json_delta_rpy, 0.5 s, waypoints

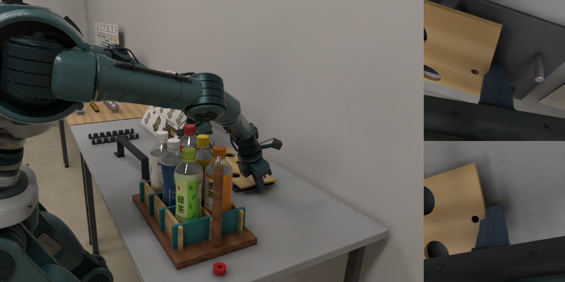R 643 -42 761, 40 11 -91, 0 -99 -12, 0. L 642 311 762, 41 -10 -90, -2 99 -12, 0. Base. Camera 37 -857 1262, 44 83 -33, 89 -46 2

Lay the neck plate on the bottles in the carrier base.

{"right": {"position": {"x": -0.1, "y": 4.0, "z": 62.7}, "rotation": {"roll": 0.1, "pitch": 0.0, "yaw": 0.1}}, "left": {"position": {"x": 0.2, "y": -4.4, "z": 62.1}, "rotation": {"roll": -0.2, "pitch": 0.0, "yaw": -0.2}}, "base": {"forward": -0.2, "left": -0.1, "turn_left": 0.0}}
